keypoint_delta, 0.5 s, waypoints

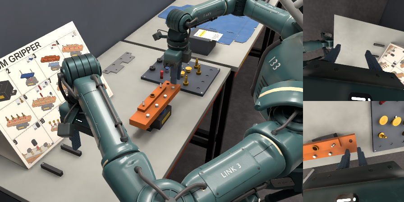R 83 601 935, 0 100 0, 46 0 89, 23. L -136 528 518, -2 100 -1, -88 -1 48, 76. Base. Camera 699, 0 60 80, 100 0 0

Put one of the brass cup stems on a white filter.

R549532605500501499500501499 L500500500 B500500500
